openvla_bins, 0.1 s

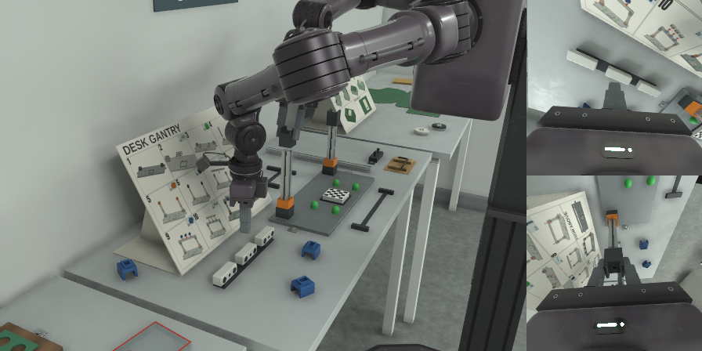R 60 -101 1243, -17 98 9, 89 19 -42, 32. L -38 110 1097, -1 92 39, 13 -39 91, 0. Base. Camera 1399, 2 -92 -39

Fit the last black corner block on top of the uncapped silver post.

128 131 129 128 128 128 0 128 128 128 128 128 128 0 128 128 128
